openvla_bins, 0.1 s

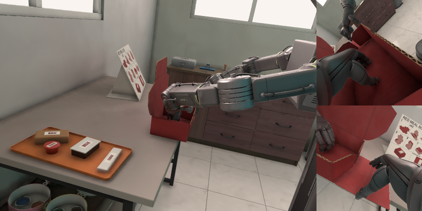R 153 17 1254, -31 95 5, -94 -32 15, 81, tips 13 -10 103, 17 88 105, 3 89 105, -10 90 102, -23 87 86. L 71 97 1078, -13 93 34, -28 30 -91, 45, tips 14 -10 105, 17 -67 105, 3 -68 105, -10 -68 102, -24 -70 92. Base. Camera 1261, 12 -93 -34

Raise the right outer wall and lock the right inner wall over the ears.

138 130 134 137 126 136 255 128 128 128 128 128 128 128 128 128 128 128 128 128 128 128 128 128 128 128 128 128 183 128 128 128 128 128 128 128 128 128 128 128 128 128 128 128 128 128 128
